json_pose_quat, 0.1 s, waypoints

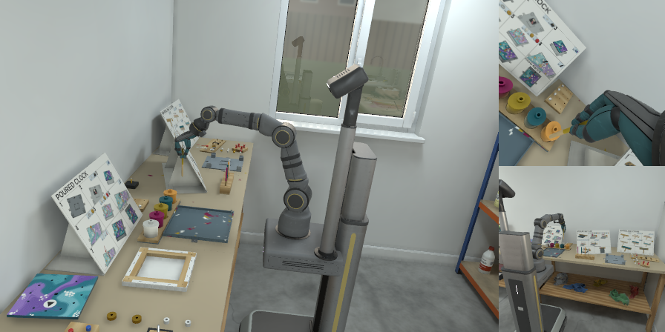R 556 -68 1068, 0 -1 -100, 100 -6 0, 0, tips 13 31 105, 17 41 105, 4 43 106. Base. Camera 225 1513 1625, 3 -94 -34, -99 -6 9
{"arm": {"position": [0.556, -0.068, 1.068], "rotation": [0.002, 0.728, 0.685, -0.003], "gripper": 0.000, "thumb": [0.013, 0.031, 0.105], "index": [0.017, 0.041, 0.105], "middle": [0.004, 0.043, 0.106]}, "base": [0.000, 0.000, 0.000]}

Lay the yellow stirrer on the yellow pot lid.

{"arm": {"position": [0.574, -0.029, 1.068], "rotation": [0.002, 0.710, 0.704, 0.001], "thumb": [0.013, 0.035, 0.103], "index": [0.017, 0.040, 0.105], "middle": [0.004, 0.039, 0.104]}, "base": [0.000, -0.001, -0.001]}
